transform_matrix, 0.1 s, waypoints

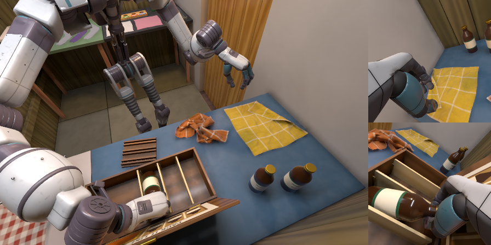R 728 -398 81, 0 1 -100, 42 91 1, 0, tips 22 47 150, 26 63 152, 9 56 78. L 614 201 196, 23 6 -97, -93 -29 -24, 26, tips 21 -35 153, 30 -81 155, 6 -81 154. Base. Camera 898 -389 717, -47 40 -79, 70 71 -6
right matrix: -0.907 0.421 -0.001 0.728 0.421 0.907 0.009 -0.398 0.005 0.008 -1.000 0.081; gripper: 0.000; thumb: 0.022 0.047 0.150; index: 0.026 0.063 0.152; middle: 0.009 0.056 0.078
left matrix: 0.291 -0.929 0.230 0.614 -0.957 -0.285 0.060 0.201 0.010 -0.237 -0.971 0.196; gripper: 0.026; thumb: 0.021 -0.035 0.153; index: 0.030 -0.081 0.155; middle: 0.006 -0.081 0.154
base: 0.000 0.000 0.000

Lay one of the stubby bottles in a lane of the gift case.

right matrix: -0.908 0.420 0.003 0.726 0.420 0.908 0.006 -0.398 0.000 0.007 -1.000 0.073; thumb: 0.023 0.057 0.147; index: 0.028 0.052 0.148; middle: 0.009 0.056 0.079
left index: 0.030 -0.082 0.155; middle: 0.006 -0.082 0.154
base: 0.000 -0.001 0.000
